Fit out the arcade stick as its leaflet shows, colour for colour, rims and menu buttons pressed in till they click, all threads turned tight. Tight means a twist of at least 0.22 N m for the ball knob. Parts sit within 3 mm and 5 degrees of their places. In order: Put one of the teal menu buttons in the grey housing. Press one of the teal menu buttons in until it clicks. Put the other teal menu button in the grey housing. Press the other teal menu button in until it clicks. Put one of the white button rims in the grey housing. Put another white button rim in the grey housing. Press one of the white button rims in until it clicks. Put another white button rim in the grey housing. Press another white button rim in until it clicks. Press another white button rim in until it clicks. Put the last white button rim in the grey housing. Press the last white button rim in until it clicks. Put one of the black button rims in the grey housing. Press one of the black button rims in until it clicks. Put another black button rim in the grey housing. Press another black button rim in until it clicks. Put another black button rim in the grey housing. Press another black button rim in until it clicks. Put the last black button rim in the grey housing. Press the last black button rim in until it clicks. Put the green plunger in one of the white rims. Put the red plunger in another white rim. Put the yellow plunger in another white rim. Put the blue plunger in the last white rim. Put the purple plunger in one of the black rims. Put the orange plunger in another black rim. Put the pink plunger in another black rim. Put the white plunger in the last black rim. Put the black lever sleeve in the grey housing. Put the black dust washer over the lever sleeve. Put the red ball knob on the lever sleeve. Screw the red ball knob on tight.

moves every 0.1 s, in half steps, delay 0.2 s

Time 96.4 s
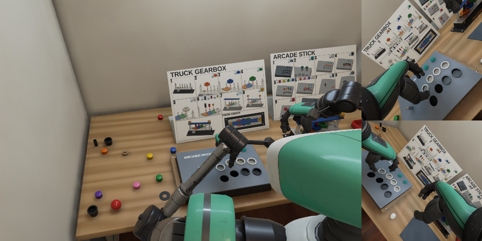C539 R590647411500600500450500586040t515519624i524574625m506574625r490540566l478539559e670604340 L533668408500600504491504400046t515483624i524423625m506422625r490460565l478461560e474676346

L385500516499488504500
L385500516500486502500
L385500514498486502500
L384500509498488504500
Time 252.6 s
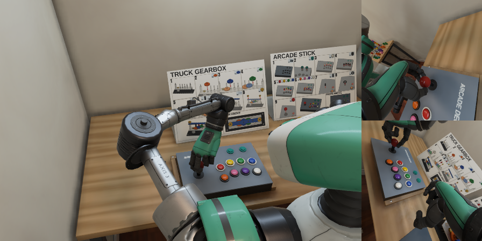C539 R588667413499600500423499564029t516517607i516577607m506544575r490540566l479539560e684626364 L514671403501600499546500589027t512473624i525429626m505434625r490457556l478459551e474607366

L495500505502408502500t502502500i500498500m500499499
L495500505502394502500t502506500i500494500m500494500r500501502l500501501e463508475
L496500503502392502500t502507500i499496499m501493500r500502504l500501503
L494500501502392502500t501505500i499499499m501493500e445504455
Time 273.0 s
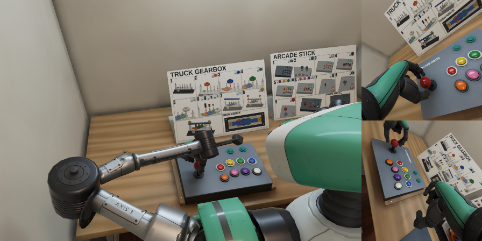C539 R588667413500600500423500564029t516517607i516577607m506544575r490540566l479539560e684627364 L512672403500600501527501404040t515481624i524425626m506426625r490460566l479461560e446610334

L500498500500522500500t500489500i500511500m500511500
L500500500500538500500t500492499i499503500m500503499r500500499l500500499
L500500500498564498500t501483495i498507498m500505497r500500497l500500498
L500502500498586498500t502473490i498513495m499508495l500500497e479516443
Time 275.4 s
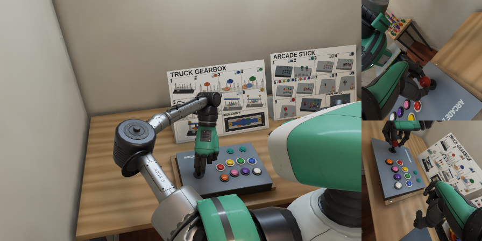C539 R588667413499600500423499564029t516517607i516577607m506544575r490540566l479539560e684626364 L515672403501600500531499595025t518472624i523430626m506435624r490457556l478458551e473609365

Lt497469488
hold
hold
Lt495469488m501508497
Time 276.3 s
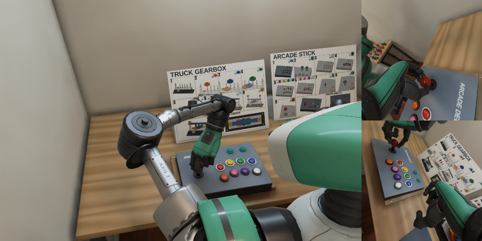C539 R588667413499600500423499564029t516517607i516577607m506544575r490540566l479539560e684626364 L515672403500600499553501585025t520473624i523429626m505436624r490457556l478458551e475607366

L496500503502428500500t501501500i500498500m500498500
L496500503502400500500t500506500i500495500m500493500r500501502l500501501e468514482
L496502503502388500500t498506500i500497500m501492500r500502503l500501504
L498500502500384500500t496504500i501500500m501493501r500502507l500501503e449508461
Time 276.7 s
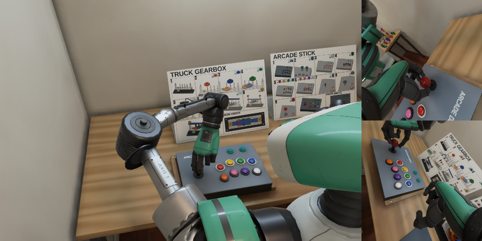C539 R588668414500600500423500564029t516517607i516577607m506544575r490540566l479539560e684626364 L514672403500600500509500600033t520477624i523426626m505432624r490457556l478459551e472608364

L498502500500384498500m501497501r500500505l501501505
L498498502502384498500r500501503l500500503e435500439
L496500501502384500500t499500500r500500502l500500503
L496498501500384500500t499500500r500500502l500500502e436494417
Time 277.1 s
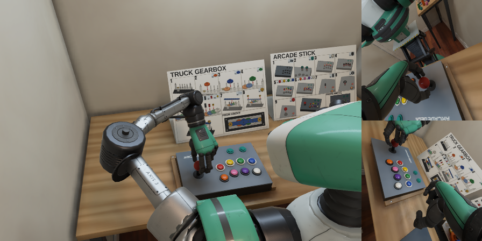C539 R588668413499600500423500564029t516517607i516577607m506544575r490540566l479539560e684626364 L513672404499600500434499575041t516481624i524426626m506425625r490459563l478460556e460609355

L496496499500384498500r500500502
L496496498502394496500r500500502
Re502502500 L498500498502434496500l501500501e469500444
L502496502502474496500r500501501
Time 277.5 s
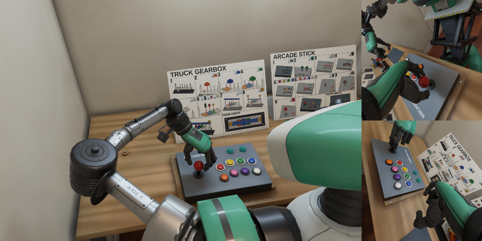C539 R588667413500600500423500564029t516517607i516577607m506544575r490540566l479539560e684625364 L512673404499600499400499507041t515481624i524426626m506425625r490459565l478460558e449609338

L504498502500494498500l500501501
Ll500501501
hold
Lt500497500i500505500m500503500
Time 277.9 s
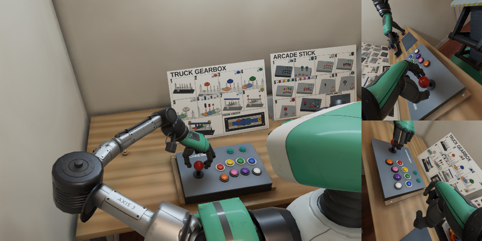C539 R588668414500600500423500564029t516517607i516577607m506544575r490540566l479539560e684626364 L513672404500600500400500495041t515481624i524426626m506425625r490460566l478461559e448608335

L498498500500504500500t500491500i500506500m500509500
L500500500500510500500t500489500i500507500m500511500
L500500500500522500500t500496500i500502499m500505500
L500500500500536500500t500501500i499504499m500501499
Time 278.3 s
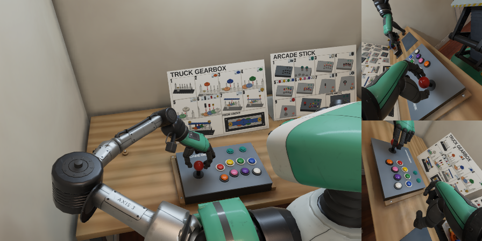C539 R588667413500600500423500564029t516517607i516577607m506544575r490540566l479539560e684626364 L513672404500600500400500498029t515475624i524429626m506432626r490460566l479461560e448609336

L500500500500548500500t500486496i499510497m500507497r500500498l500500498
L500500500500554500500t502473491i498516496m500513495r500500497l501500497e528498548
L502500500500558500500t503466486i498520494m500516493r500500497
L502498498498554500500t502468487r500500497l501499497
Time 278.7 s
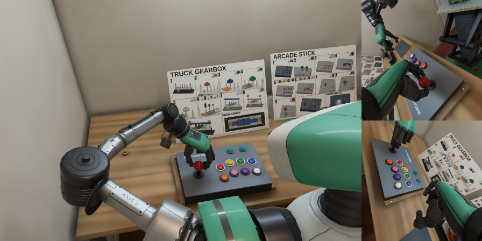C539 R588668414500600500423500564029t516517607i516577607m506544575r490540566l479539560e684626364 L513672404501600501404500529026t517473624i524430625m506434625r490460564l479461558e452609343

L501498496498534502500t499468487r500500497
L499498494500514502500t496469487i498521494m500512495r500500497l500500498
Lt494469487m500511495r500500497l500500498
Lt493469487l500500498
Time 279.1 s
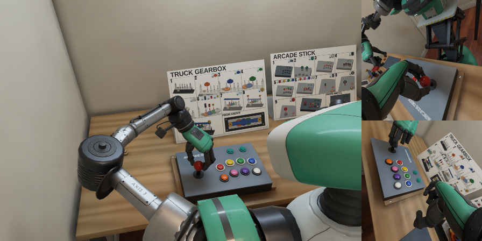C539 R588668414500600500423500564029t516517607i516577607m506544575r490540566l479539560e684626364 L513672405500600500414500552024t522472624i524430626m506437624r490460561l479460555e456609349

L497498494500504500500r500499497l500499498
L499498494500518500500
L499498494500532500500t492469487i498520494l500499498e519494523
L499498494498548502500t492470487r499499499
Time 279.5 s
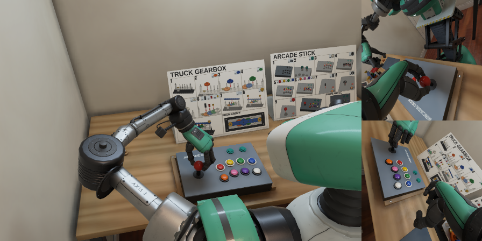C539 R588668414500600500423500564029t516517607i516577607m506544575r490540566l479539560e684626364 L513672405501600501415500553024t521472624i524430626m505436624r490460558l479460553e456610350

L499498494500552502500
L499498494500536502500t491471488m501510495r500499499l500499499
L497498494500516500500
Lt490470488m501509496r500498499
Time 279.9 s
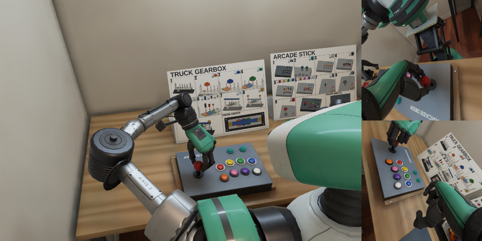C539 R588668414499600500423500564029t516517607i516577607m506544575r490540566l479539560e684626364 L514672405500600500436500577023t521472624i524430626m505437624r490459556l478459551e461609355

hold
Re498508502 L495498493500504502500t489470488
Re500518500
Re496526501 Lt489471488i498519494
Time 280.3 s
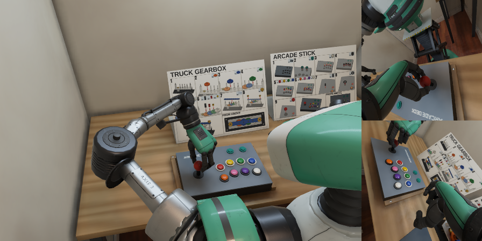C539 R588668414500600500423500564029t516517607i516577607m506544575r490540566l479539560e684626364 L514672405501600500437500577024t520472624i524430626m505437624r490457556l478458550e461610356

Re494532501
Re494532501
Re494532501
Re492536501
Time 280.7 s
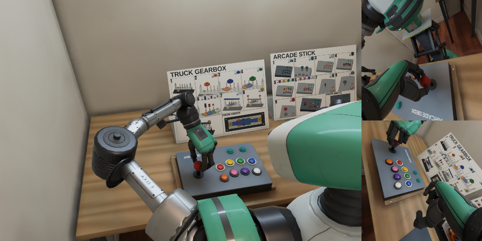C539 R588668414500600500423500564029t516517607i516577607m506544575r490540566l479539560e683632364 L514672405500600500437500577024t518472624i524430626m505437624r490457556l478458550e461609356

Re490538501
Re488542500 Lt490471488
Re486546500
R498498498e482550502
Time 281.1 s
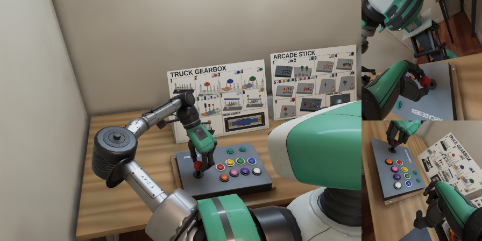C539 R588668414500600500423500564029t516517607i516577607m506544575r490540566l479539560e681640364 L514672405500600500437500577024t517472624i524430626m505437624r490457556l478458550e461610356

R504490497t500499500i500501500e486538498 Lt495484495i499511498m501505498
R515474496e499510494 Lt508502501i500501500m500499500
R531452492 Lt511511504i500497500m499497501
R550434490 L490500497t510510503i500497500m499496500
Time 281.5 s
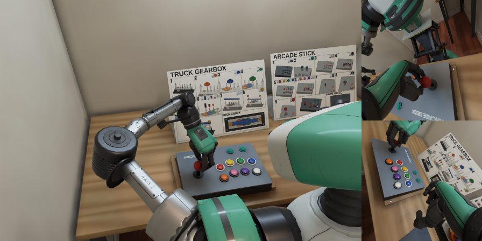C539 R590666413499600500423500564030t516516607i516578607m506544575r490540566l479539560e679647363 L515672404501600500438500578014t504464621i524432626m506439624r490457556l478458550e461609356

R564424488 Lt510506501i500497500m500497500
R570420489 Lt506503500i500497500m500497500
R566428490 L498492498t504509500i499493500m501491500r500501502l500501501
R549442492e506500487 L500476498t502515501i499488500m501484500r500502506l501502505
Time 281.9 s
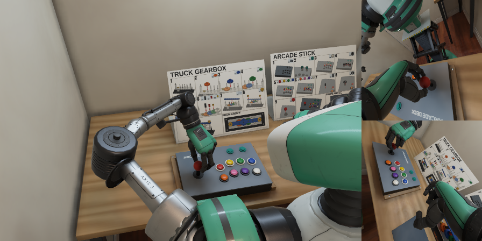C539 R601651411500600501423499564030t516516607i516578607m506544575r490540566l479539560e687635356 L513672404500600500438500579031t515476624i524427626m505433625r490457556l478458550e461609356

R537456495498500500500e477568521 L500464500t499514501i500488500m501482500r500501504l500502504
R527474495496502501500e466586532 L494460499i500494500m500490501r500503504l501501506
R519486496496502501500e466560528 L485460494i500499500r500502504
R508494497e480530518 L466462482m500501500l501500504
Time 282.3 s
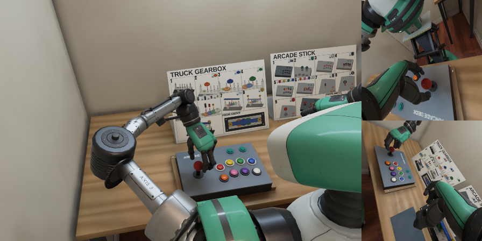C539 R610641410499600500423499564030t516516607i516578607m506544575r490540566l479539560e685642356 L513666404500600500438500578060t516490625i524415626m506415625r490459561l478460555e461607355

Re491508509 L446464469t499500500l500500502
L432464463r500500502
L430464463e466492449
L444468469r500499501
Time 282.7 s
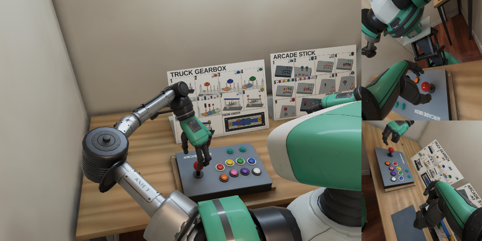C539 R611640410499600499423500564030t516516607i516578607m506544575r490540566l479539560e683646358 L503659398500600501438500578061t515491625i524415626m506416625r490461564l479461559e455605346

L459476477r500499501
L474486485
L483490492
hold
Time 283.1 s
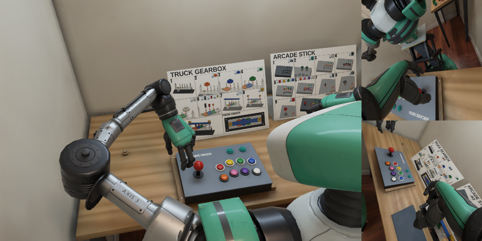C539 R611640410499600499423500564030t516516607i516578607m506544575r490540566l479539560e683645358 L494654393500600501438500578060t515491625i524415626m506416625r490460566l479461559e450605339

hold
hold
L500500498
hold
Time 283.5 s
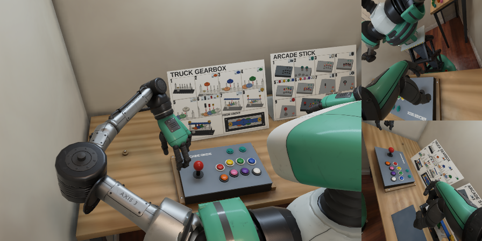C539 R611640410499600499423500564030t516516607i516578607m506544575r490540566l479539560e683645358 L493653393500600500438500578060t515491625i524415626m506416625r490460566l479461559e450605338

hold
hold
hold
hold
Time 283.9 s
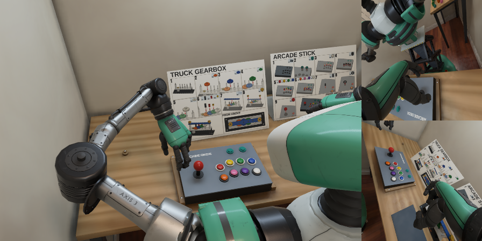C539 R611640410499600499423500564030t516516607i516578607m506544575r490540566l479539560e683645358 L492653392500600500438500578060t515491625i524415626m506416625r490460566l479461559e450605338

hold
hold
hold
hold
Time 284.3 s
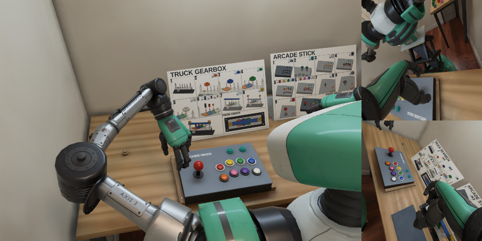C539 R611640410499600499423500564030t516516607i516578607m506544575r490540566l479539560e683645358 L492653392500600500438500578060t515491625i524415626m506416625r490460566l479461559e450605338

done
